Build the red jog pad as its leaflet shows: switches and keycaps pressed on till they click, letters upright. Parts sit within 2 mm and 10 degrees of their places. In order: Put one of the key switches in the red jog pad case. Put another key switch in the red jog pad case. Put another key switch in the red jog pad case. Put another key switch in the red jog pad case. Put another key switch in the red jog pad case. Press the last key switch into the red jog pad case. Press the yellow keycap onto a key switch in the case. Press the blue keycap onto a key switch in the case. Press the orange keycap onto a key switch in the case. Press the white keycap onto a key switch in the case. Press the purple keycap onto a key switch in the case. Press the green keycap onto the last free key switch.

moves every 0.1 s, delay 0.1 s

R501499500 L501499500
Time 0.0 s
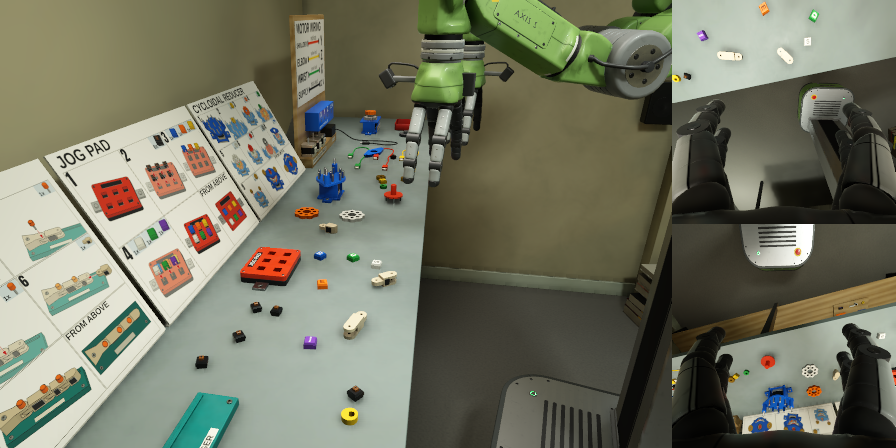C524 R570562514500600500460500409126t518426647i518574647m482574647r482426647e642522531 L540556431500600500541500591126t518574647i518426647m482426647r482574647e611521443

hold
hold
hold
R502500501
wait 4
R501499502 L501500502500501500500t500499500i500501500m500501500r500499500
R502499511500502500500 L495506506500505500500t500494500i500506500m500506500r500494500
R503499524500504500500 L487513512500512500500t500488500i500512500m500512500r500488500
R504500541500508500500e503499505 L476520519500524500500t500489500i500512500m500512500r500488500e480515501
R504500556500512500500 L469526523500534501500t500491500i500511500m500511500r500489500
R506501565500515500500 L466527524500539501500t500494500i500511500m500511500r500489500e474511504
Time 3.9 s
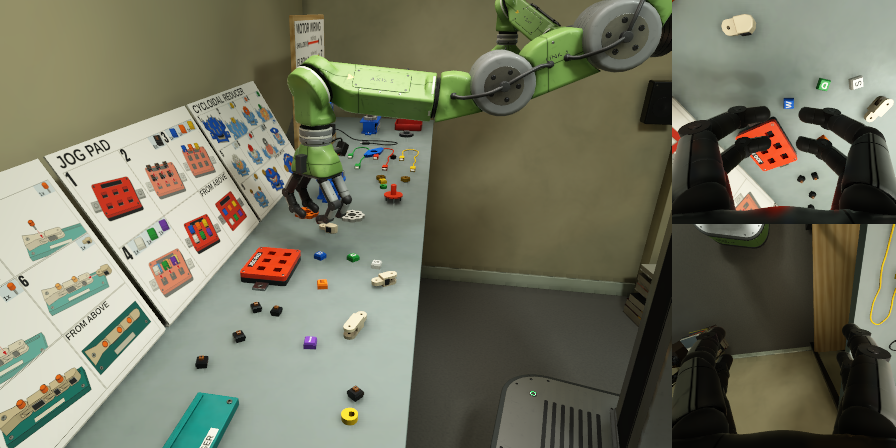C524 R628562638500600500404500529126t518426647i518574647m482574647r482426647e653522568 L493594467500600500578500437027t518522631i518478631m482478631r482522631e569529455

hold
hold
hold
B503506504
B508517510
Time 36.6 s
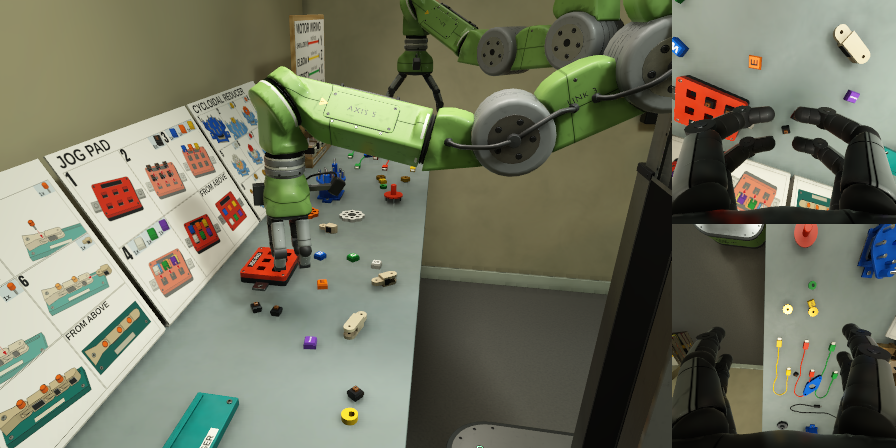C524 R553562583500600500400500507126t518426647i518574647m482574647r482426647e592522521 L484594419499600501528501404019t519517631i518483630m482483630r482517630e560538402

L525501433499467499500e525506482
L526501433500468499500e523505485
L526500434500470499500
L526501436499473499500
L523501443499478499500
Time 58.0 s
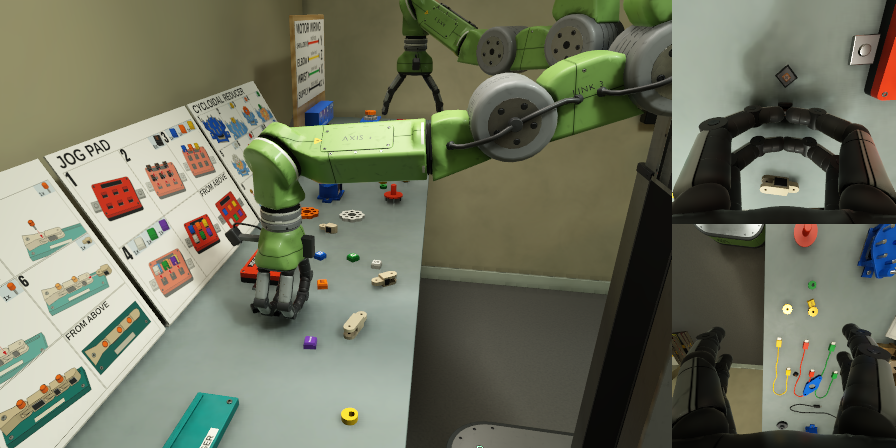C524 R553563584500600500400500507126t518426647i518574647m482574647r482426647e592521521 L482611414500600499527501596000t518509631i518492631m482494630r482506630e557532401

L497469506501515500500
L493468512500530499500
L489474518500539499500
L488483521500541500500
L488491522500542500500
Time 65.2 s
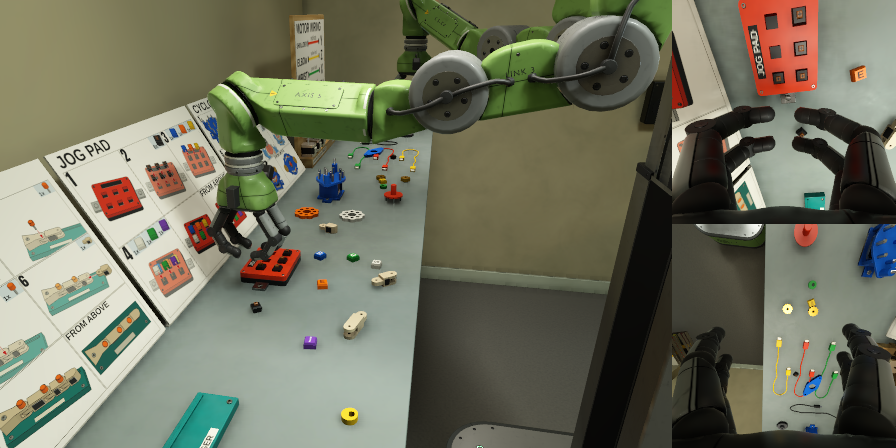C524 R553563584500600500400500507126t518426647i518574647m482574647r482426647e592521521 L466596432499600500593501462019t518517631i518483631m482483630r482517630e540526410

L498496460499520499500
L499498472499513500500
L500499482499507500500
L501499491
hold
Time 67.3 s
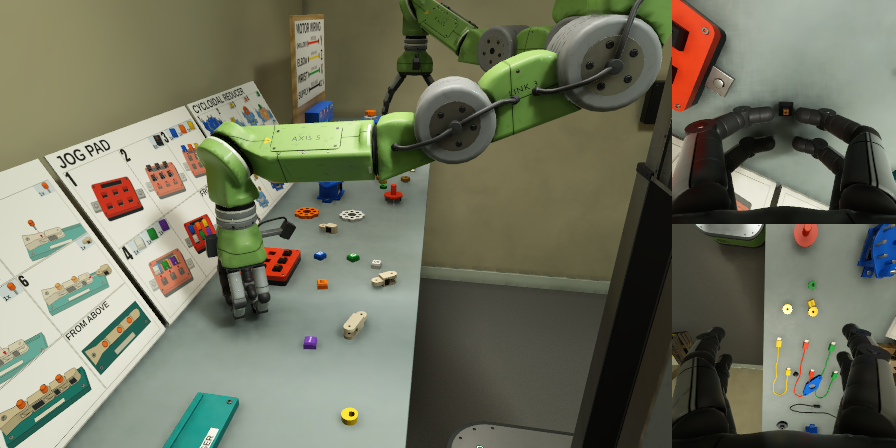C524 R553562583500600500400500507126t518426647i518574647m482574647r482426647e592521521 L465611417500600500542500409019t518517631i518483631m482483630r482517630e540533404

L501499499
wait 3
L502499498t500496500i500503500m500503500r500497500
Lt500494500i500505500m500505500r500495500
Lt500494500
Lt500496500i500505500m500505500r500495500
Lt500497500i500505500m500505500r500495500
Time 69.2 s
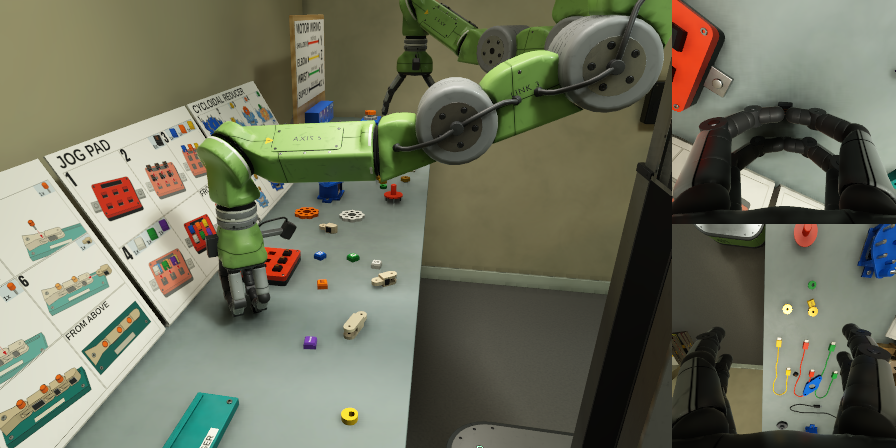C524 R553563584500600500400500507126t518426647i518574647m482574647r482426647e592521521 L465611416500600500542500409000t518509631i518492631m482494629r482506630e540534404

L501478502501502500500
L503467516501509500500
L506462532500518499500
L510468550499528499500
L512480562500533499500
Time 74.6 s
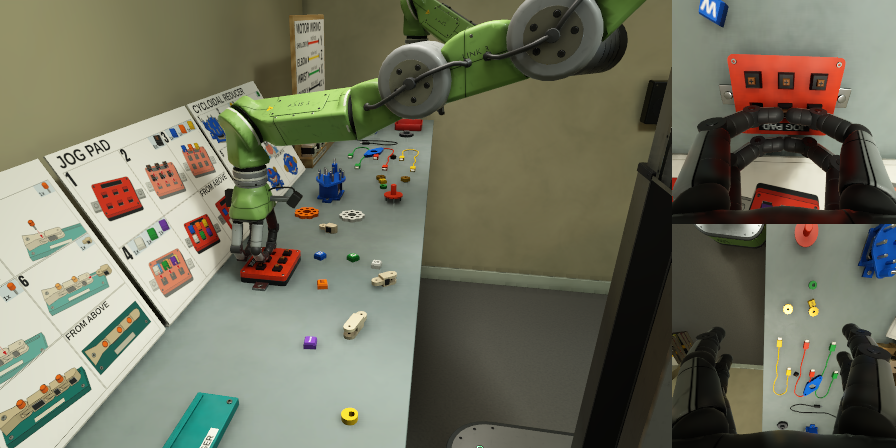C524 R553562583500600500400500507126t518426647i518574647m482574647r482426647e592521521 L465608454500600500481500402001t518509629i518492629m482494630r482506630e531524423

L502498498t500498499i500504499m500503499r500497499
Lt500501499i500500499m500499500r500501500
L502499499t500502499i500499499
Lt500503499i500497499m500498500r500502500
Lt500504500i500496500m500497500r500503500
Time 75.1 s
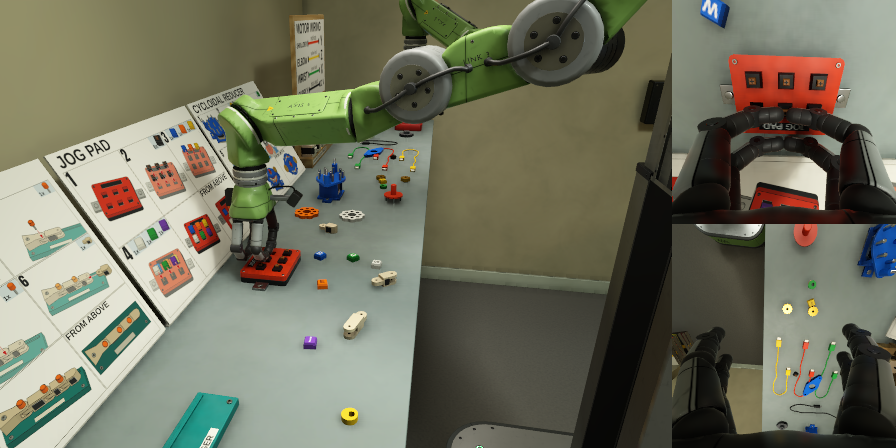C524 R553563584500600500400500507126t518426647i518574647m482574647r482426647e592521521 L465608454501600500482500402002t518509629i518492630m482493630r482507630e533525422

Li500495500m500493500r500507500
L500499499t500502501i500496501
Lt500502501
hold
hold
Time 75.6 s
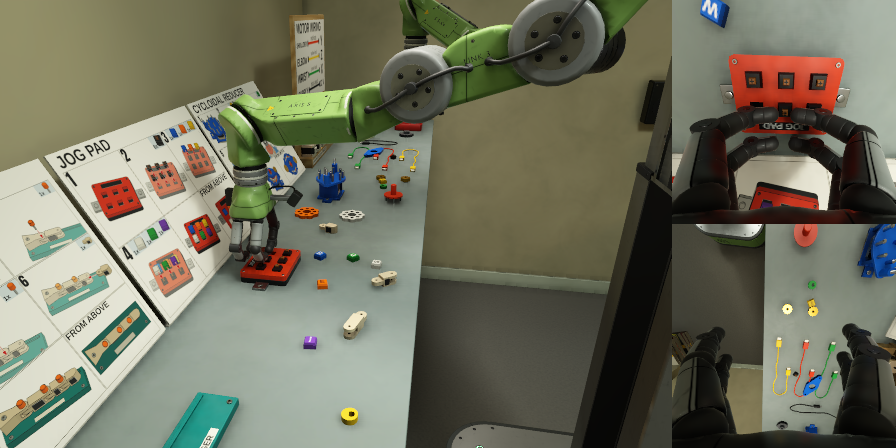C524 R553563584500600500400500507126t518426647i518574647m482574647r482426647e592521521 L465608454500600500482500402011t518514630i518486630m482486630r482514630e533525422

hold
hold
L501488499t500503500i500497500m500497500r500503500
L504476501e506501499
L518469513e516506502
L534471525
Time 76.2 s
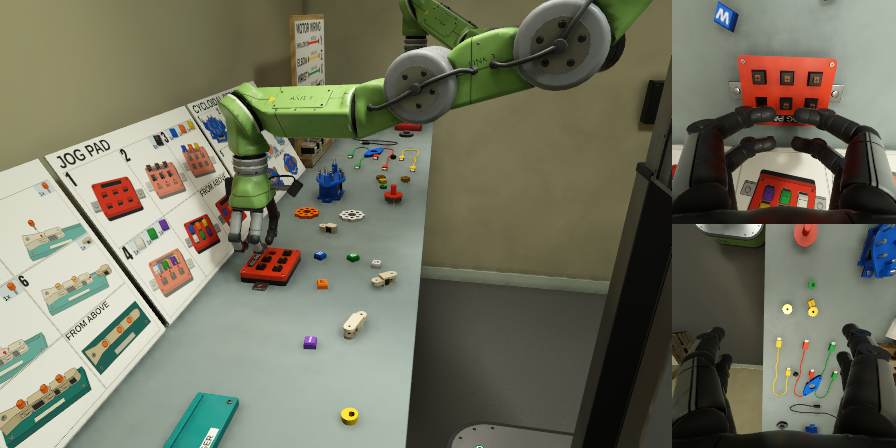C524 R553563584500600500400500507126t518426647i518574647m482574647r482426647e592521521 L465602455500600500482500402017t518517630i518484630m482484630r482517630e534525422

L546479536
L552489541
L554496543
L554499543
L554500543
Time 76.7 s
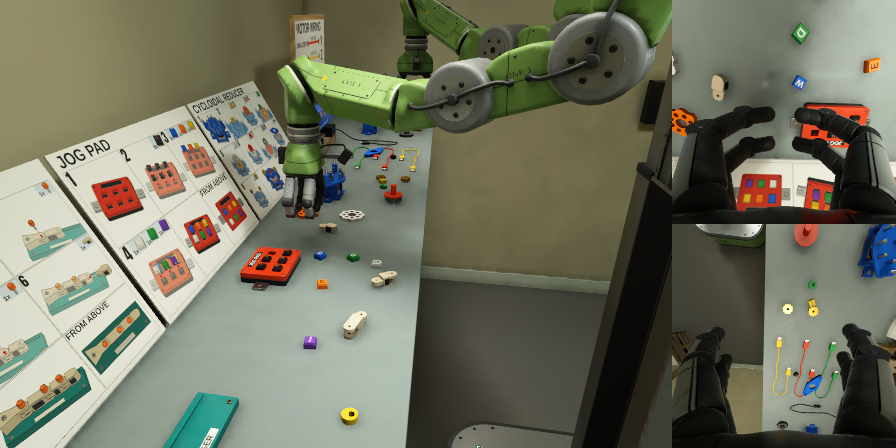C524 R553563584500600500400500507126t518426647i518574647m482574647r482426647e592521521 L489594475499600500481500402018t518517630i518483630m482483630r482517630e549530426

L553500543
L549500539
L542500532
L530499523
L519499515
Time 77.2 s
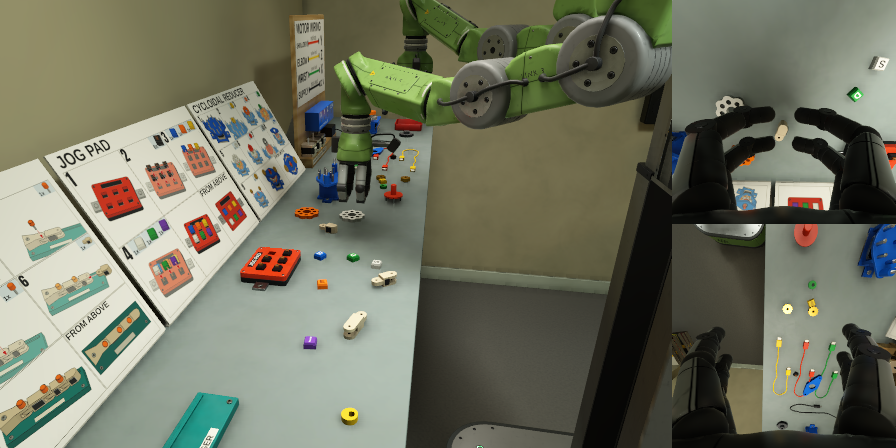C524 R553563584500600500400500507126t518426647i518574647m482574647r482426647e592521521 L513594495500600500481500402018t518517630i518483630m482483630r482517630e560530433

L510499507
hold
L501499499500501500500
hold
hold
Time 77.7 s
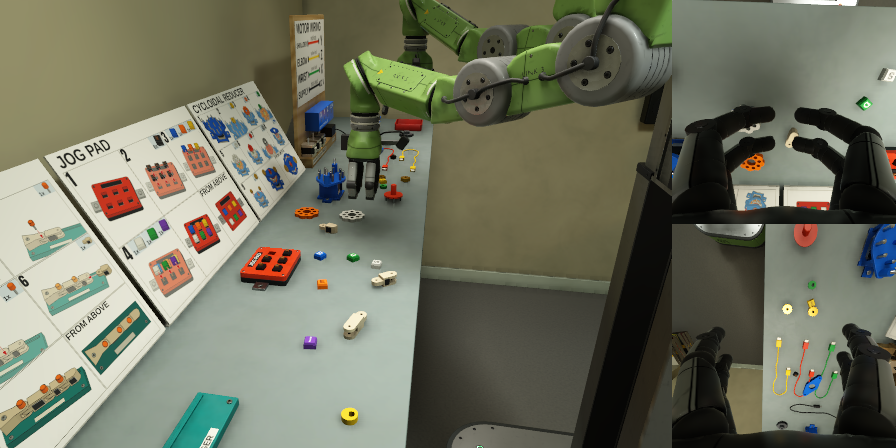C524 R553562584500600500400500507126t518426647i518574647m482574647r482426647e592521521 L516594498500600500481500402018t518517630i518483630m482483630r482517630e562530435

hold
B500497500
B500492500
B500486500
B501481500
B501475500
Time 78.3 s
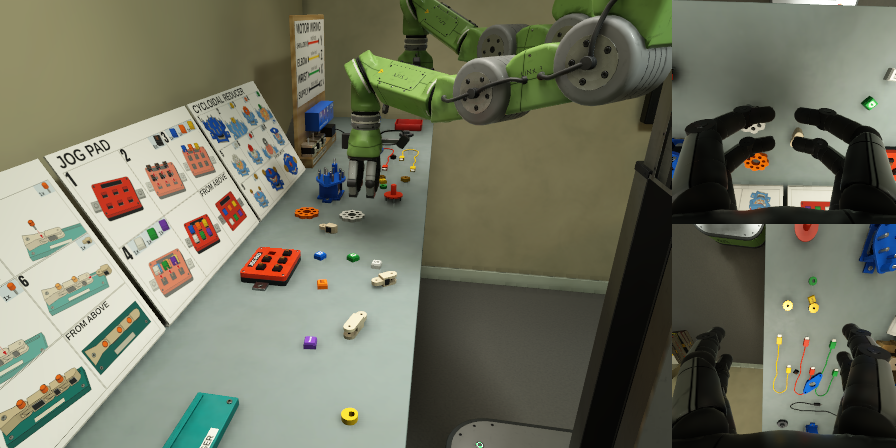C524 R553562587500600500400500507126t518426647i518574647m482574647r482426647e593521523 L517594501500600500481500402018t518517630i518483630m482483630r482517630e563529438

L501500501 B501470500
B501465500
B501460500
B501455500
B501451500
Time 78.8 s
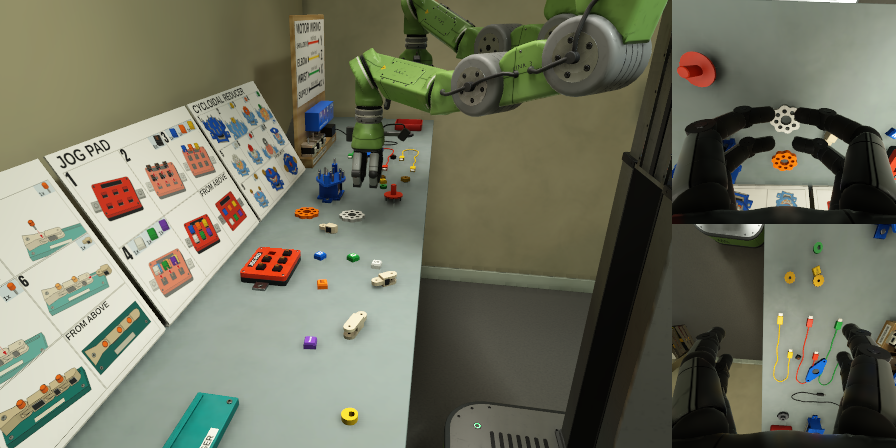C524 R556562604500600500400500507126t518426647i518574647m482574647r482426647e595521539 L520594518500600500481500402018t518517630i518483630m482483630r482517630e565529454

B501448500
B501445500
B501443500
B502440500
B502438500
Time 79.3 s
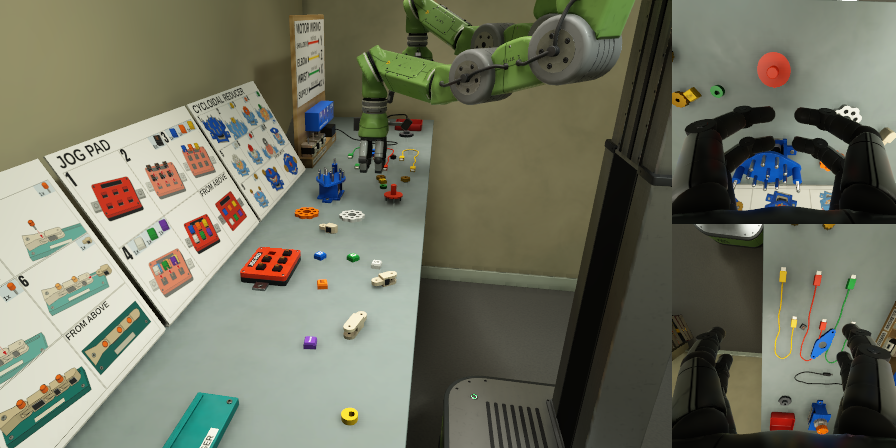C524 R561563632500600500400500507126t518426647i518574647m482574647r482426647e600521566 L525594546500600500481500402018t518517630i518483630m482483630r482517630e570529481

B502437500
B501437500
B501436500
B501437500
B502438500
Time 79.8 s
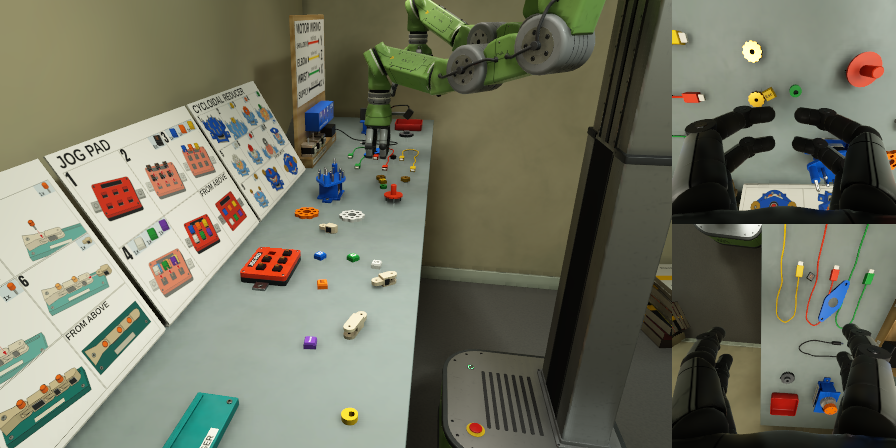C524 R566563664500600500400500507126t518426647i518574647m482574647r482426647e606521598 L530594578500600500481500402018t518517630i518483630m482483630r482517630e575529513

B502440500
B501442500
B501444500
B501447500
B502451500
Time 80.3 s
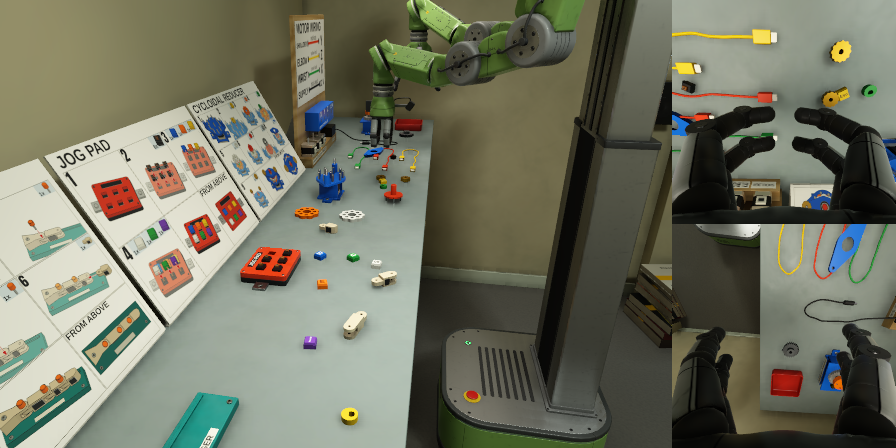C524 R571563694500600500400500507126t518426647i518574647m482574647r482426647e611521628 L535594608500600500481500402018t518517630i518483630m482483630r482517630e581530543

B501455500
B501458500
B501464500
B501469500
B500474500
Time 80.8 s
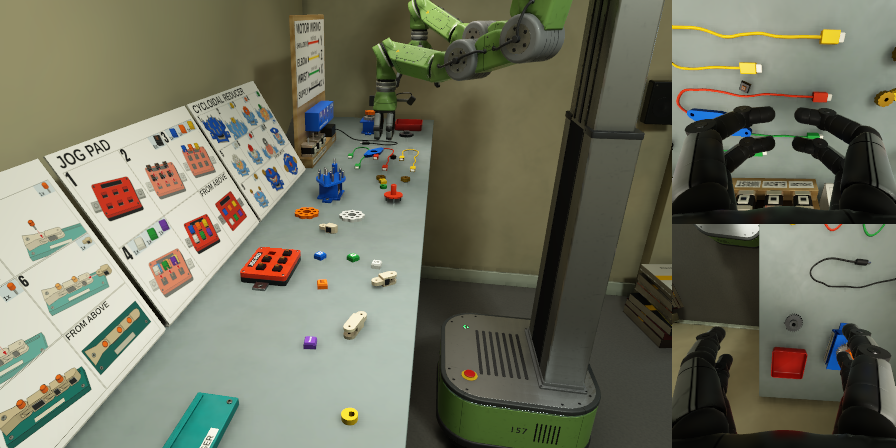C524 R575563716500600500400500507126t518426647i518574647m482574647r482426647e614521651 L539594630500600500481500402018t518517630i518483630m482483630r482517630e584530565

B500479500
B501485500
B501491500
hold
hold
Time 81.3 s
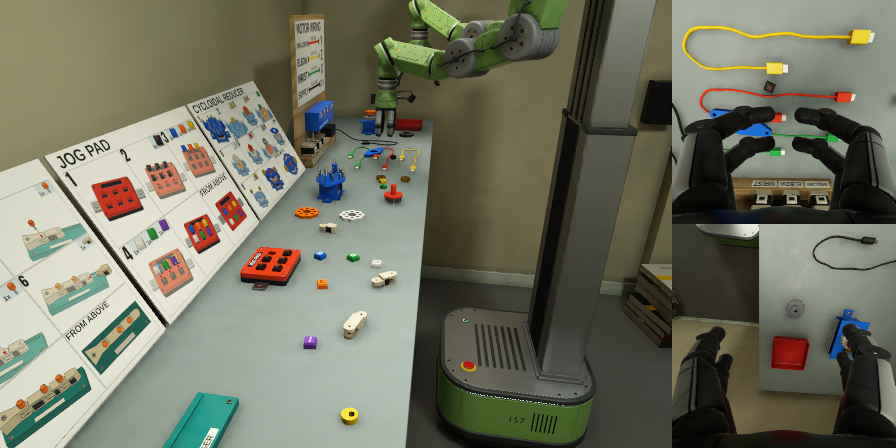C524 R576563724500600500400500507126t518426647i518574647m482574647r482426647e616521660 L540594638500600500481500402018t518517630i518483630m482483630r482517630e586530575

hold
hold
hold
hold
hold
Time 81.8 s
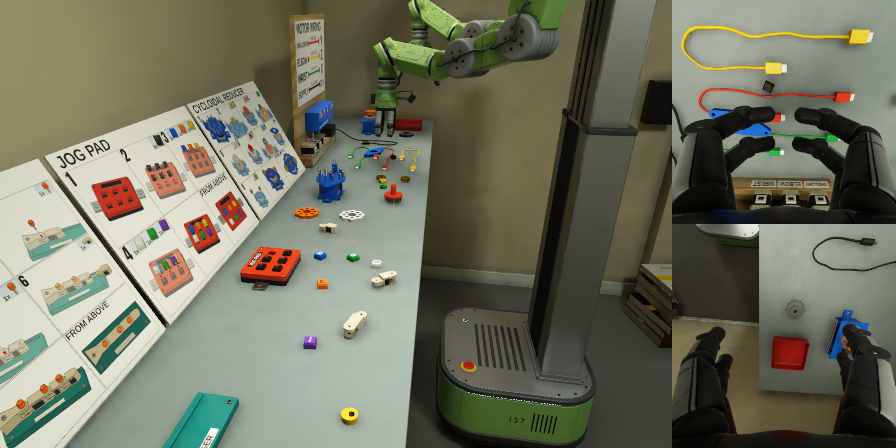C524 R576562724500600500400500507126t518426647i518574647m482574647r482426647e616521661 L540594638500600500481500402018t518517630i518483630m482483630r482517630e586529575

hold
hold
L501500499500501500500
L503504503501505502500
L505510507502511505500
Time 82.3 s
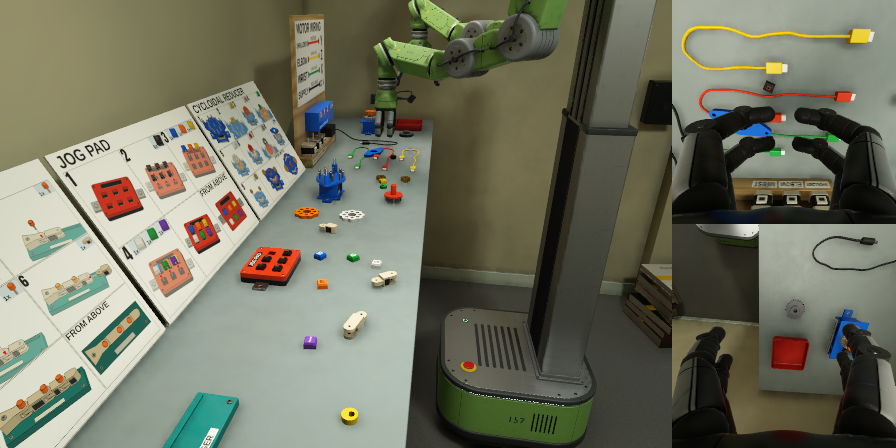C524 R576562724500600500400500507126t518426647i518574647m482574647r482426647e616521661 L540594638500600500480500402018t518517630i518483630m482483630r482517630e586529575

L508516511503520508500
L509520514504526510500
L509524513504524509500
L507526509504519507500
L504522504503511504500
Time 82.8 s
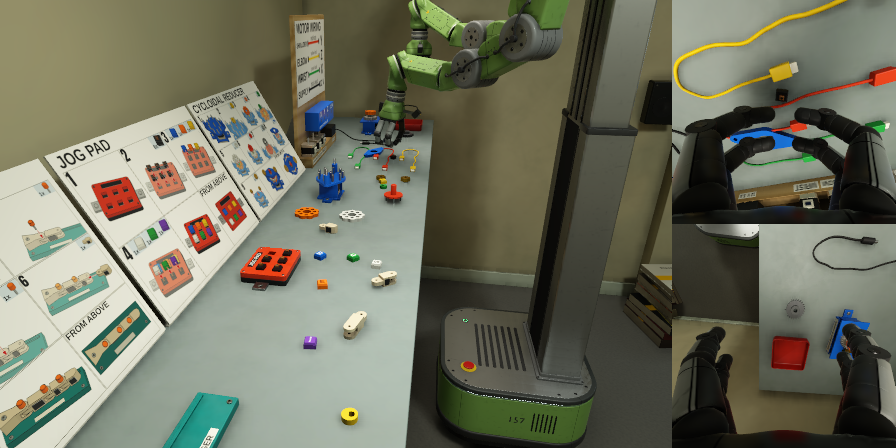C524 R576563724500600500400500507126t518426647i518574647m482574647r482426647e616521661 L543604645488599507447499415018t518517630i518483630m482483630r482517630e591536575

L502517500
L500509499
hold
hold
hold
hold
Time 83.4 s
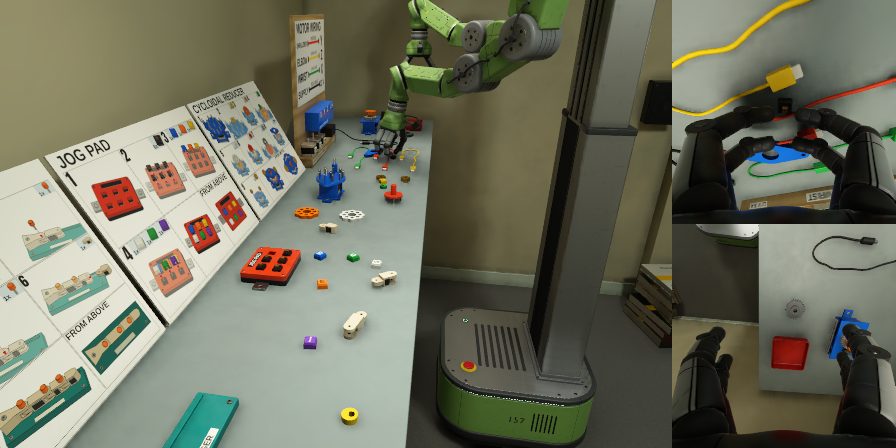C524 R576563724500600500400500507126t518426647i518574647m482574647r482426647e616521661 L544610646486599510441500419018t518517630i518483630m482483630r482517630e592539574

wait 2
L501500499
Lt500496500i500502500m500502500r500498500
Lt500494500i500505500m500504500r500495500
hold
Lt500496500i500505500m500504500r500495500
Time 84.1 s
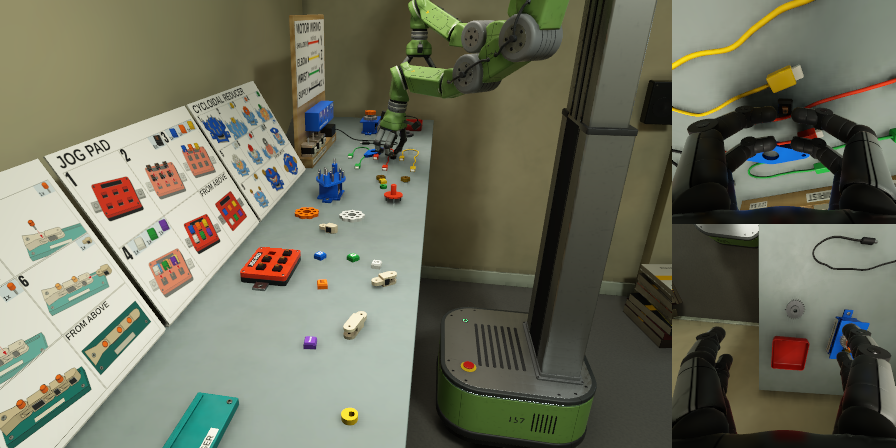C524 R576563724500600500400500507126t518426647i518574647m482574647r482426647e616521661 L544611646486599510441500419011t518513630i518486630m482485630r482515630e592539574

Li500505500m500504500r500495500
Lt500498500i500505500m500504500r500495500
Lt500497500i500505500m500504500r500495500
Lt500497500i500505500m500504500r500495500
Lt500496500m500504500r500496500
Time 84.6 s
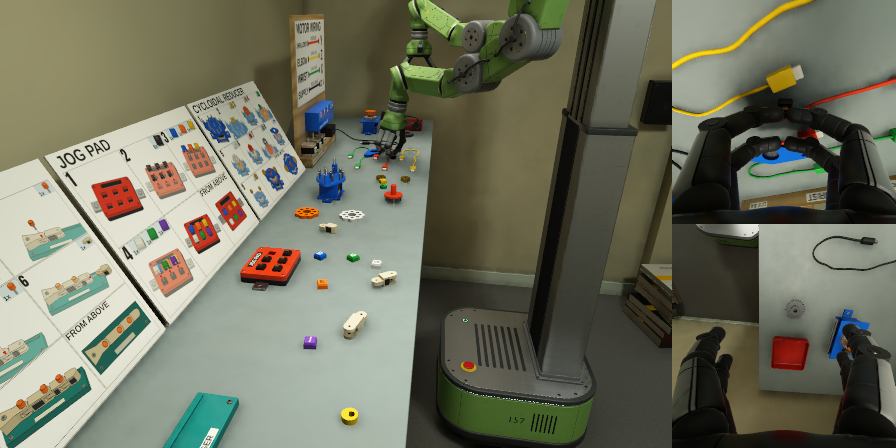C524 R576563724500600500400500507126t518426647i518574647m482574647r482426647e616521661 L544611646486599510441500419001t518509630i518492631m482490630r482508630e592539574

Lt500501500i500500499m500505500
Lt500499499i500503498m500502499r500498499
Lt500496497i500508495m500506496r500493496
Lt500492495i500512493m500510493r500489492
Li500513492m500511493r500488492
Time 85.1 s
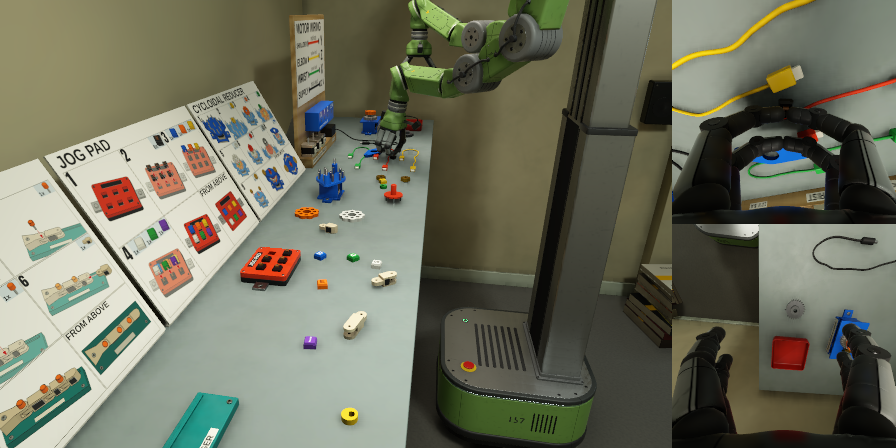C524 R576563724500600500400500507126t518426647i518574647m482574647r482426647e616521661 L544611646486599510441500419000t518509631i518493631m482493630r482505630e592539574

Lt500491494
hold
hold
L501488499
L501474498
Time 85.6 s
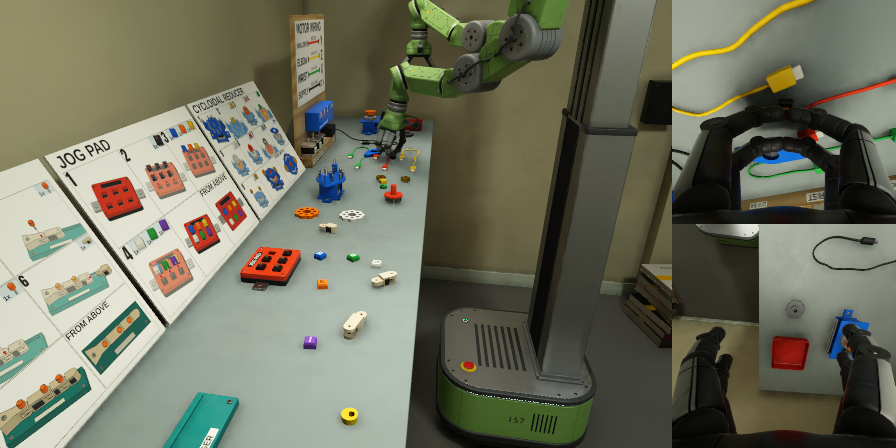C524 R576563724500600500400500507126t518426647i518574647m482574647r482426647e616521661 L544610646486599510441500419000t518509631i518493631m482494629r482505630e592539574

L500455498501499500500
L499443497500498500500
L497435493500497500500
L494436486500497500500
L489441474499496500500
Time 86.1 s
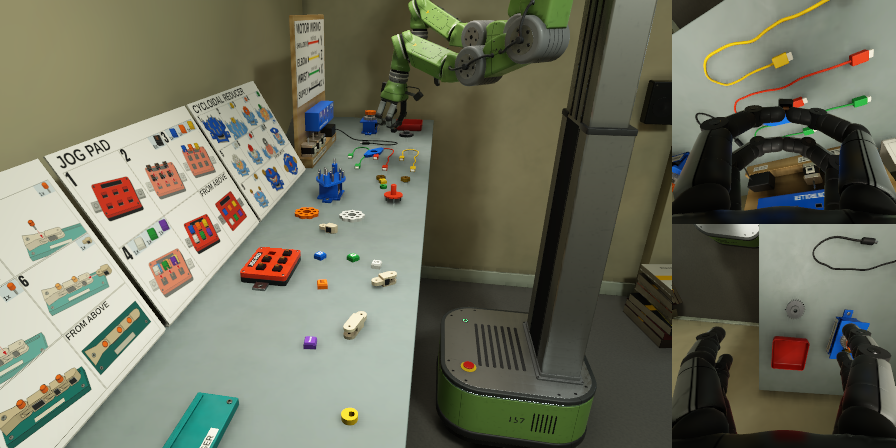C524 R576563724500600500400500507126t518426647i518574647m482574647r482426647e616521661 L543585644485598511444500417000t518509631i518493631m482494629r482505630e593534572

L484449463499496499500
L479461452499496499500
L475474444499496499500
L473486439499495500500
L473493438499495500500e499504475
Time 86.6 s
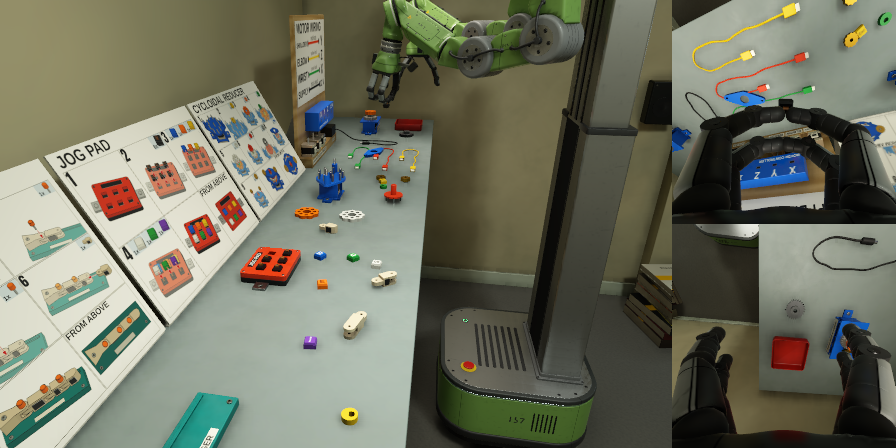C524 R576563724500600500400500507126t518426647i518574647m482574647r482426647e616521661 L533564622485598510449501414000t518509631i518493631m482494629r482505630e591528563

L473498437499495500500e499506477
L472499437499495500500e498505478
L472500437499495500500e497503480
Re500499500 L472500437499495500500e494504482
L473500437499495500500
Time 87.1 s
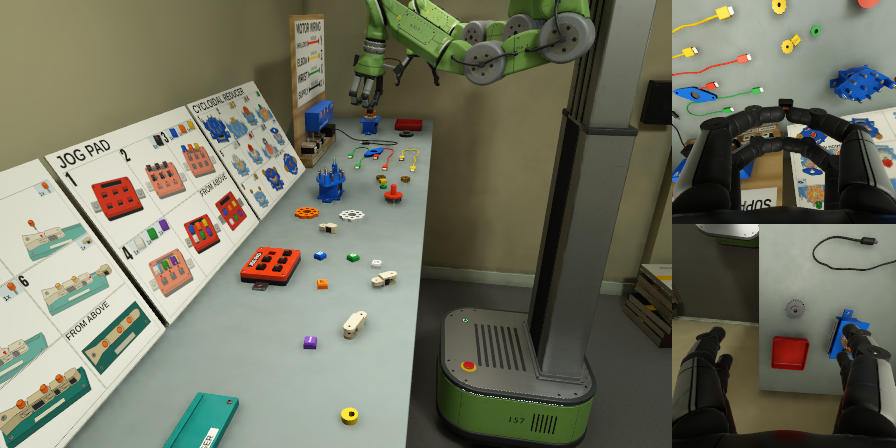C524 R576563724500600500400500507126t518426647i518574647m482574647r482426647e616521661 L519563590484598508457501410000t518509631i518493631m482494629r482505630e591530550

L473499437499494500500
L473499437499494501500
L473499438499495501500
L473500438500495500500
L473500438500495500500
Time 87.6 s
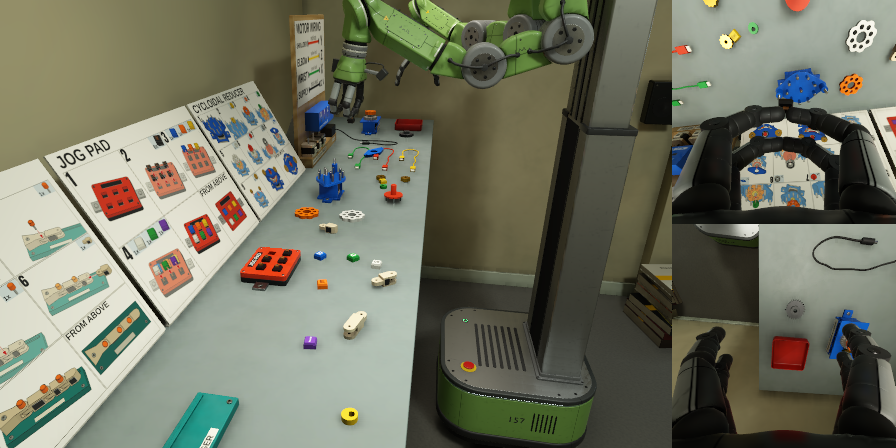C524 R576562724500600500400500507126t518426647i518574647m482574647r482426647e616520661 L505563559484598507465501406000t518509631i518493631m482494629r482505630e586531542

L473500437499495501500
L473500437499495501500
L473502437499495501500
L473507439499495501500
L475517442499495501500
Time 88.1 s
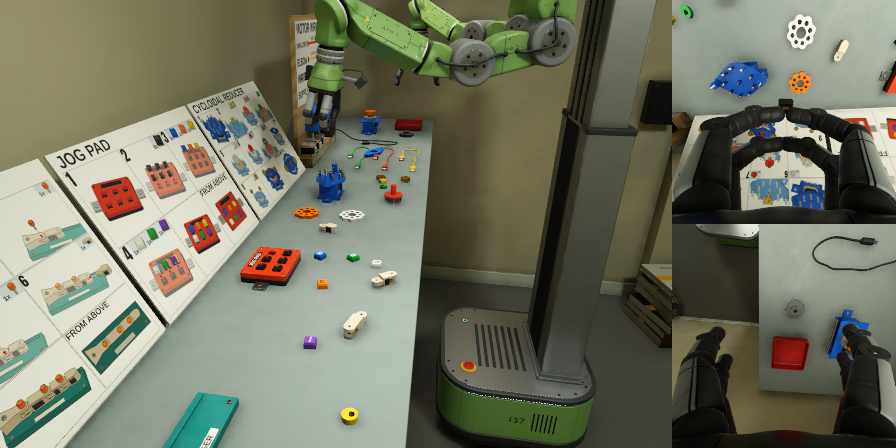C524 R576562724500600500400500507126t518426647i518574647m482574647r482426647e616521661 L491564527484599506473501404000t518509631i518493631m482494629r482505630e575528532

L477527446499496501500
L481541456499496501500
L486550466
L492553479499497502500
L496548489499497502500
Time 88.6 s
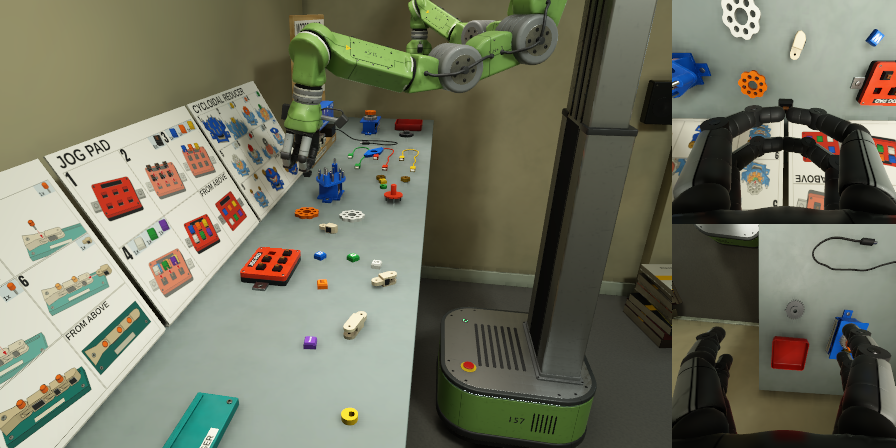C524 R576562723500600500400500507126t518426647i518574647m482574647r482426647e616521661 L481583504485599505479501402000t518509631i518493631m482494629r482505630e565530522

L500538495
L500525498
L501513500
hold
hold
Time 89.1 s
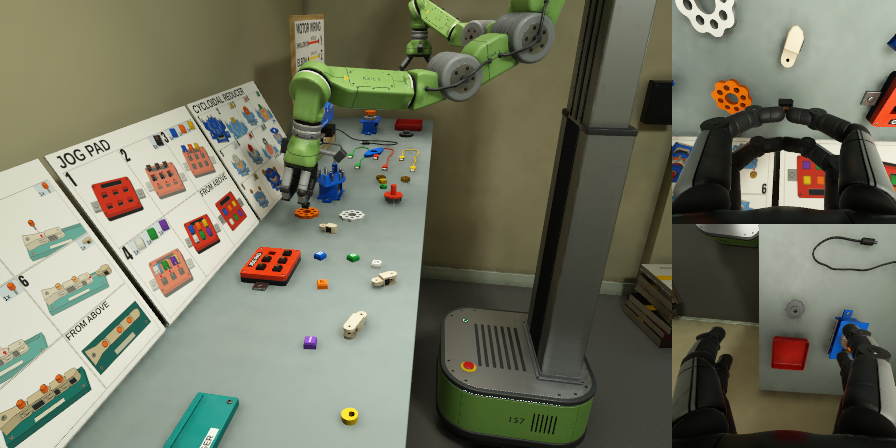C524 R576562724500600500400500507126t518426647i518574647m482574647r482426647e616520661 L480598502483599504481500402000t518509631i518493631m482494629r482505630e565534521

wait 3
L500499501
hold
hold
L501500500
hold
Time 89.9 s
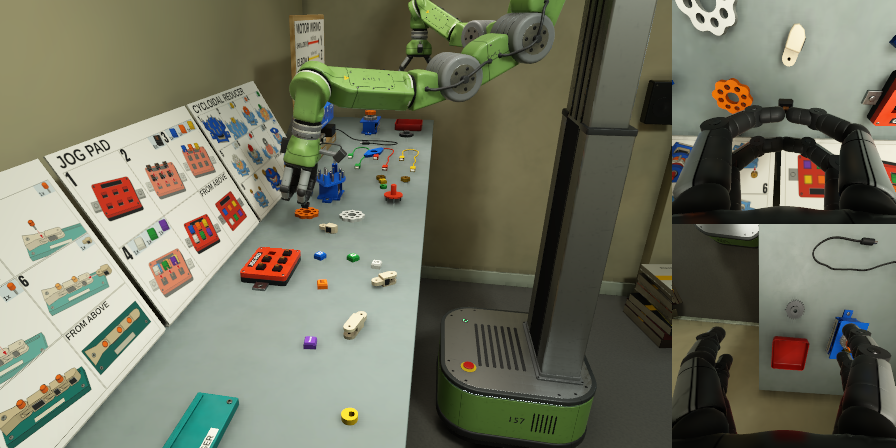C524 R576562724500600500400500507126t518426647i518574647m482574647r482426647e616520661 L480598502483598503481500402000t518509631i518493631m482494629r482505630e565534521

B500501500
B500507500
B500520501
B499534501
B499546502
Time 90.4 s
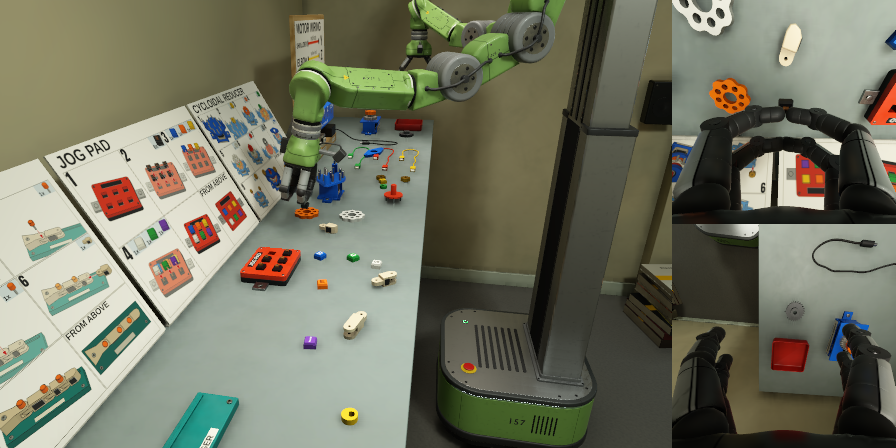C524 R576563722500600499400500507126t518426647i518574647m482574647r482426647e615520658 L479597500483598503481499402000t518509631i518493631m482494629r482505630e564534518

B499553503
B499557503
B499555502
B499549502
B499539502
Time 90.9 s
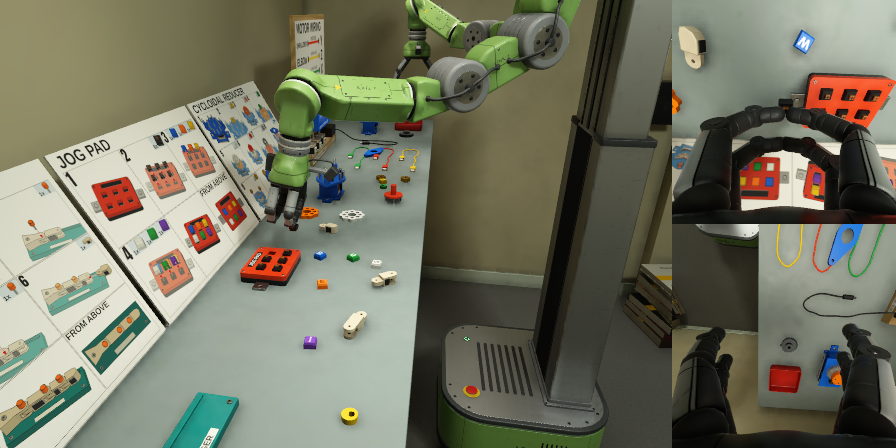C524 R570562692500600500400500506126t518426647i518574647m482574647r482426647e610520631 L475598470483598504482501402000t518509631i518493631m482494629r482505630e560534491

B499527501
B500513500
hold
hold
hold
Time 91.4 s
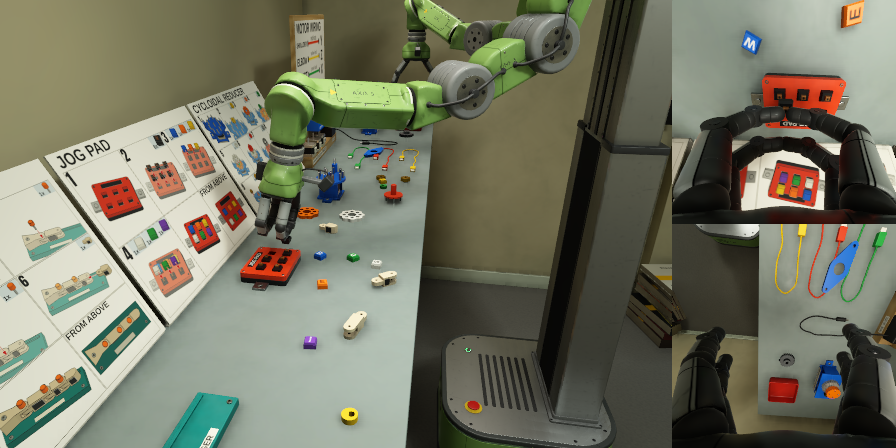C524 R568562681500600500400500506126t518426647i518574647m482574647r482426647e608521620 L474598458483598504482500402000t518509631i518493631m482494629r482505630e559534479

hold
hold
L501500497
hold
hold
